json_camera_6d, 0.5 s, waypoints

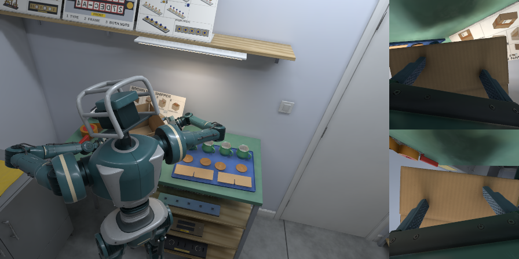R -223 13 1550, -90 40 -16, 43 86 -28, 110. L -423 78 1432, 65 -8 75, -43 -86 28, 110. Base. Camera 1104, 10 -80 -59
{"right": {"position": [-0.223, 0.013, 1.550], "rotation": [-0.024, 0.316, 0.948, 0.427, 0.861, -0.276], "gripper": 0.110}, "left": {"position": [-0.423, 0.078, 1.432], "rotation": [-0.626, 0.504, 0.596, -0.429, -0.860, 0.277], "gripper": 0.110}, "base": [0.000, 0.000, 0.000]}

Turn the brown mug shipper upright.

{"right": {"position": [-0.227, 0.044, 1.564], "rotation": [0.157, 0.537, 0.829, 0.540, 0.656, -0.527], "gripper": 0.110}, "left": {"position": [-0.408, 0.103, 1.454], "rotation": [-0.499, 0.751, 0.432, -0.534, -0.659, 0.530], "gripper": 0.109}, "base": [0.000, 0.000, 0.000]}
